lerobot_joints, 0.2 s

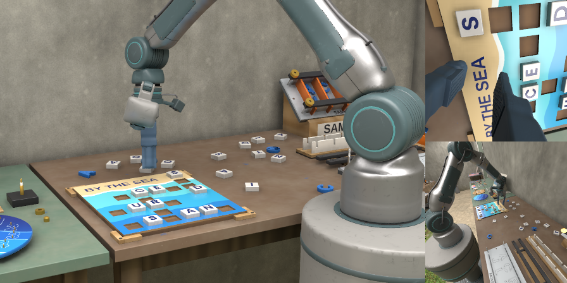R joints -13 35 98 10 54 -47, 547 158 59, -15 11 -98, -79 59 19, 37. Torso joints 96. Base. Camera -692 1090 528, 71 -65 -26, -67 -74 0
{"j1.pos": -13.2, "j2.pos": 34.9, "j3.pos": 98.0, "j4.pos": 10.3, "j5.pos": 54.1, "j6.pos": -46.5, "grip.pos": 42, "t1.pos": 95.5, "forward.pos": 0.0, "left.pos": 0.0, "turn_left.pos": 0.0}

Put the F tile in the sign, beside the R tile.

{"j1.pos": -9.5, "j2.pos": 39.2, "j3.pos": 90.7, "j4.pos": 9.9, "j5.pos": 56.5, "j6.pos": -42.1, "grip.pos": 42, "t1.pos": 95.5, "forward.pos": 0.0, "left.pos": -0.1, "turn_left.pos": 0.0}
